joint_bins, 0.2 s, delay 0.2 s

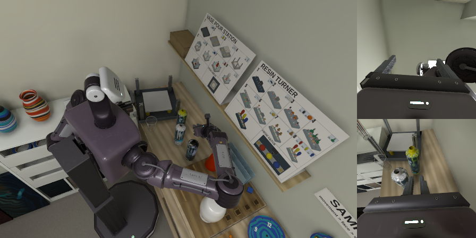R joints 107 65 -122 112 -23 17 -103, 524 -129 227, 31 71 -63, 91 -41 -2, 16. L joints -43 13 -13 135 8 90 99, 230 183 429, 0 0 100, -95 32 0, 110. Torso joints 824. Base. Camera -125 -493 1174, 50 39 -78, 70 -71 9

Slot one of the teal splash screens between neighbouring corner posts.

128 127 128 128 128 127 129 36 127 126 129 128 128 128 130 255 128 123 117 111
